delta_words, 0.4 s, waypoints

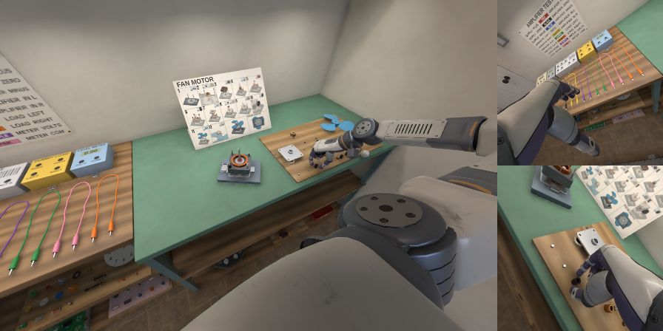R 285 504 481, 0 100 0, -83 0 56, 11, tips 15 28 124, 15 65 126, 6 43 74, -10 40 66, -22 39 59. L -518 226 -49, 0 100 0, 59 0 -81, 96, tips 15 12 123, 21 -106 124, 4 -106 125, -13 -107 122, -28 -104 102. Base. Camera 530, 0 73 69, 100 0 0

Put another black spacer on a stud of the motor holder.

R down 1 close 8t500505500i500494500m500501500r500500500l501500500 B500500500
